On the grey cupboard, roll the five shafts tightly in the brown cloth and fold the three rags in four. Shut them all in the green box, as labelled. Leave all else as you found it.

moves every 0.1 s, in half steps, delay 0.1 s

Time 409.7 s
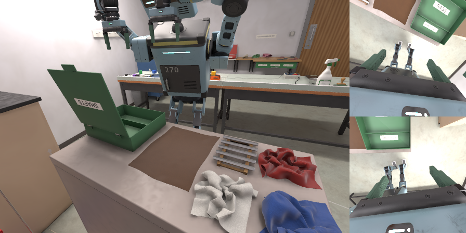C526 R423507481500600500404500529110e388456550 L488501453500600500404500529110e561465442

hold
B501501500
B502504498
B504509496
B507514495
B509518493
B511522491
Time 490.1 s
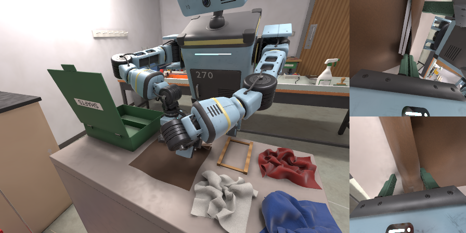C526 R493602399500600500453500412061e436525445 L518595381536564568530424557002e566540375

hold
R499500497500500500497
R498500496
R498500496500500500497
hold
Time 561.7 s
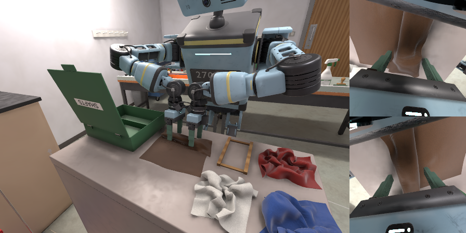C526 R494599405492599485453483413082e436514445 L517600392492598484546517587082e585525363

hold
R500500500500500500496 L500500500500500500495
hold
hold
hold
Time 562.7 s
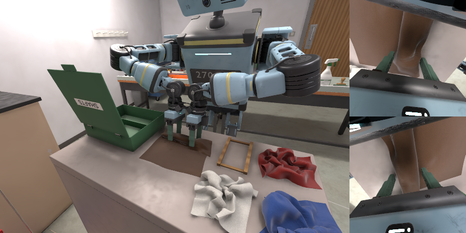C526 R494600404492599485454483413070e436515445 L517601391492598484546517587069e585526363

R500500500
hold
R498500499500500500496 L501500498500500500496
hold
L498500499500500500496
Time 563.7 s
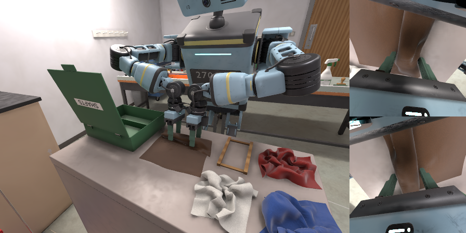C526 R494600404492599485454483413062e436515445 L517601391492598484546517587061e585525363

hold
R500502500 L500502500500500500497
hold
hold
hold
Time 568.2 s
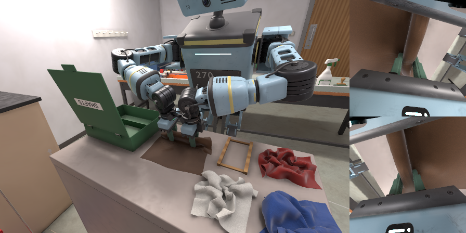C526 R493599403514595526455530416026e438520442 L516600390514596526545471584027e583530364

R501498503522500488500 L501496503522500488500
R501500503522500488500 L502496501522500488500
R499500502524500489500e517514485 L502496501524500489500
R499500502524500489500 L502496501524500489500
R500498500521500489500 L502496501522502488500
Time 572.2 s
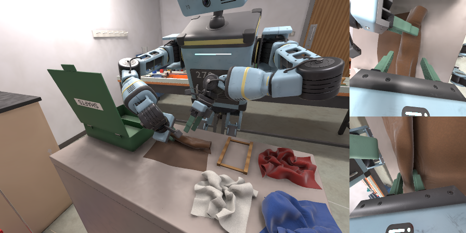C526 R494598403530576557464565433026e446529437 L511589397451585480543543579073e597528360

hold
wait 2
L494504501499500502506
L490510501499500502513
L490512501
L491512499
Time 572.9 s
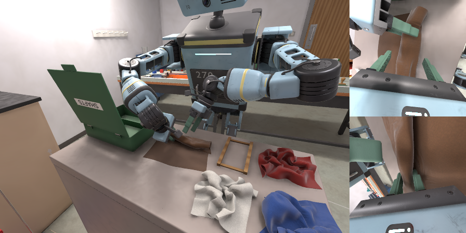C526 R494598403530576558464565433026e446529437 L510590397450584480542544579086e595530361

L492512497
L493512496
L493512496
L495514497
L495514497
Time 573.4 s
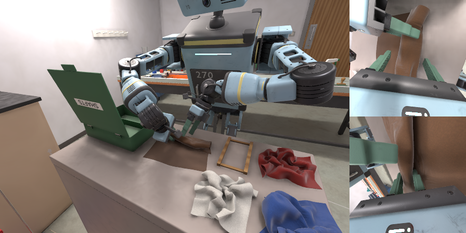C526 R494598403530576558464565433026e446529437 L508593396451585480542544579086e594531361

L495512497500500500495
L496508495
L496504495500500500495
L497502493500500500496
L496502495500500500494
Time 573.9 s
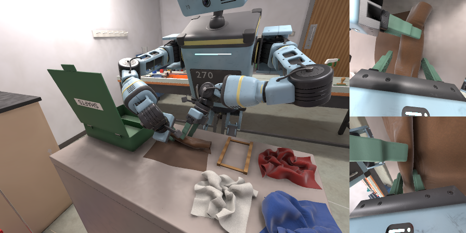C526 R494598403530576558464565433026e446529437 L506596395451585480542544579077e594533362

L497502493
L497502493499500502495
L496502491
L495502492500500500495
L495502492
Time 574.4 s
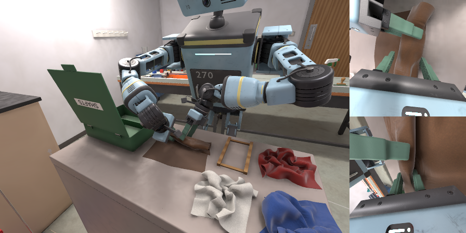C526 R493598403530576557464565433026e446529437 L506597394450585480543544579064e594533362

L495502492499500502495
L496502491
L495502492500500500495
L498502496
L498502499497500501495
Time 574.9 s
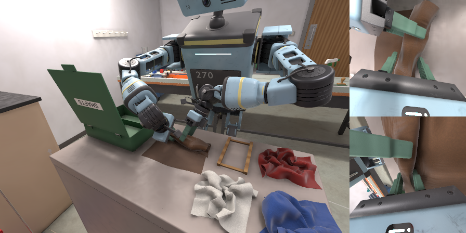C526 R493598403530576557464565433026e446529437 L505597392451585480543543579054e595533361

L500504500
L499502502499500502495
L501502503
L500502500500500500495
L500502500
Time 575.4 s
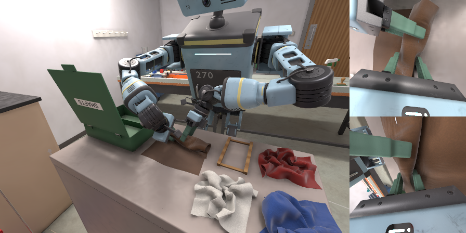C526 R493598403530576557464565433026e446529437 L506598393450584480543544579041e595534362

L500502500499500502497
L500502500499500502495
L498502499500500500495
hold
hold
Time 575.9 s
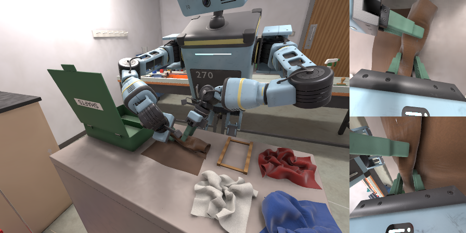C526 R493598403530576557464565433026e446529437 L506598393450584480543544579035e595534362

L499502497500498500495
hold
L498502499497500501497
hold
L498500499500500500500
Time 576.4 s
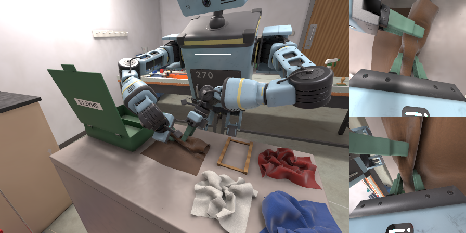C526 R493598403530576557464565433026e446529437 L506598393450584480542544579028e595534362

hold
L499500497500500500495
hold
hold
hold
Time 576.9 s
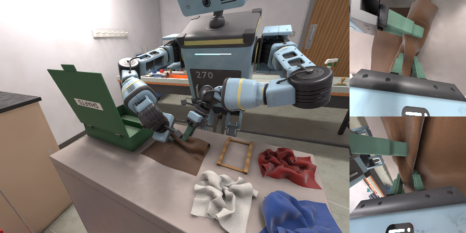C526 R493598403530576557464565433026e446529437 L506598393451585480543543579023e595534362

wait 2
R500498500501500498510 L499498497499500502511
R499496494501500498514 L499496497499500502521
R495498490 L501496498
R495498490499500502507 L504492498501498498509
R491488485493500503500 L512478500504498493500
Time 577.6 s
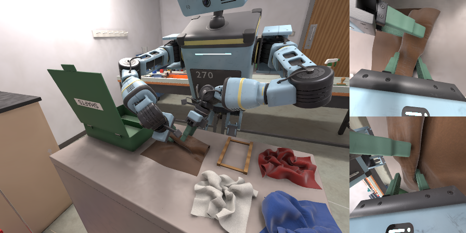C526 R493597402531576558464565433044e446529436 L506598393450584480543544579050e595534362

R488480481490500505506 L519462503509496486506e501458491
R488472478487500506500 L523456505512496484500e501452491
R488472478486500508504 L525458502512496484505e504456493
R487474480482500510500 L524468489514498481500
R487474483475500513503e481456514 L522478473518498478504
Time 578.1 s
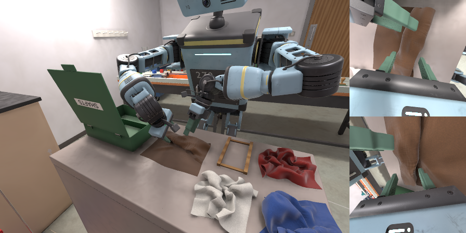C526 R490591397526583549461555426055e444522437 L512587393462591487545531584061e597522359

R487476487473500513500 L520482468520498480500
R487476487473500513503 L520482468520498480505
R487478487474500515500 L522484469520498480500
R487478487474500515504 L521484471519498481500
R488484493476500511500 L518488476512500489500
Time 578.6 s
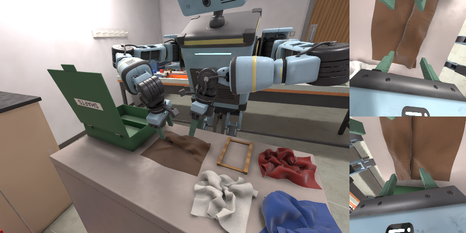C526 R487584393514596526455529416065e438512442 L517582384480598504547505588070e601518359

R488488497479500511504 L513492482
R489490498481500512500 L513494487
R492492497482500510500e493474512 L512496489
R497494498488500504500e495482508 L507498493
R497498501496500502500
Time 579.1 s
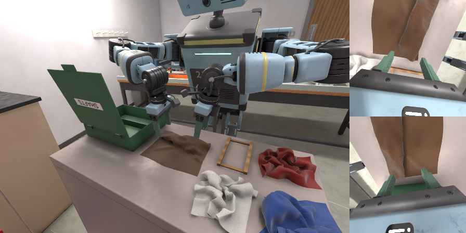C526 R484581392504600507453508412069e435506446 L521581380484598508547501588070e604517359

hold
hold
R513512513497500501490 L494512506497500493490
R525524528496500502480 L487526509494500487480
R526528533496500502500 L484532511493500484500
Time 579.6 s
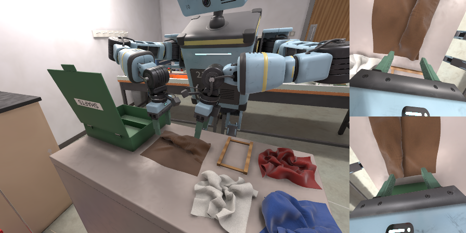C526 R486583394503600505453506412057e435507446 L520582381487599506547501588058e600517359

R527526531494500501490 L484530511492500486489
R527526531493500503500 L484530511492500486500
R526526530495500504500 L486530510494500487500
R519522519 L490524508495500492500
R510518506 L495518504
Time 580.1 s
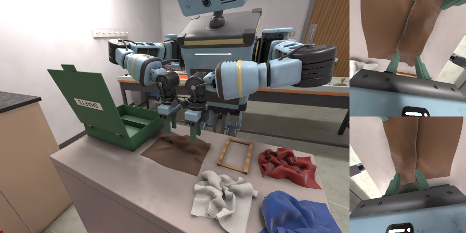C526 R493590402500600500453500412040e435510446 L516590384500600500547500588040e587520361

R506514502 L496516502500500500500
R504514500 L495516504e492502502
R504514500e507502493 L493516503
R503514502 L493514503
R504508500 L496508502
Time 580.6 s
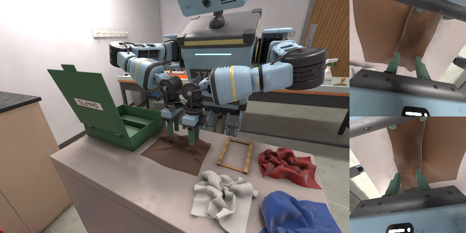C526 R494594403500600500453500412040e436511444 L515595384501600500547500588040e585521362

hold
R500500500
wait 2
R500502500 L500502500
R500504500 L500504500
R500504500 L502506501
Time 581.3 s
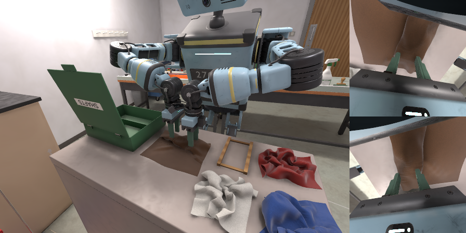C526 R495595403500600500453500412040e436512444 L514596385501600500547500588040e585522362

R500504500
R500504500 L500504500
R498504499 L500504500
R498504499 L500506500
R500504500
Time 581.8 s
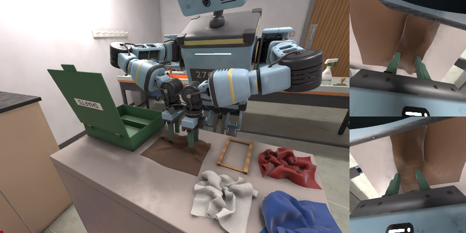C526 R494596403500600500453500412040e436512444 L514597385501600500547500588040e585522362

L500504500
R500502500 L500504500
R500504500 L498506499
R500506500
L500502500
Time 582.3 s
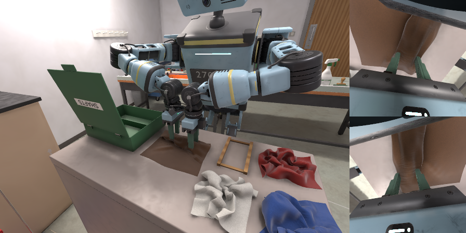C526 R494597403500600500453500412040e436513444 L514598385501600500547500588040e585523363

R500504500 L500502500
R500504500
R500504500500500500497 L500502500
R502502501500500500509 L500502500
R502502501
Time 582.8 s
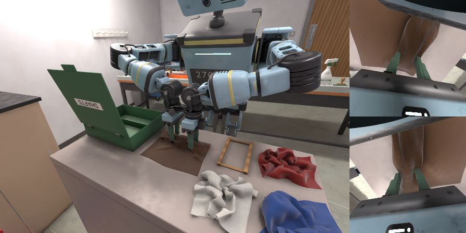C526 R494598403500600500453500412038e436513444 L514599385501600500547500588040e585523363

hold
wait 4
R500502500 L500502500
L500504500
R500504500 L500504500
L500504500
